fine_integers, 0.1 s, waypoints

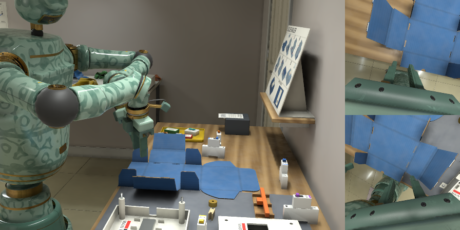R 452 -117 135, -2 24 -97, 60 -77 -20, 40. L 390 103 100, 31 0 -95, 2 -100 1, 31. Base. Camera 679 -1213 533, -11 96 -25, 99 12 1
45191,-11744,13540,-27542,-9256,-889,4048,38998,10309,10040,30997,262,4953,3051,0,0,0

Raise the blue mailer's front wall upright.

44322,-10297,13172,-26779,-11121,-1673,4131,39119,10423,10071,30987,260,4868,3051,-11,-3,-2
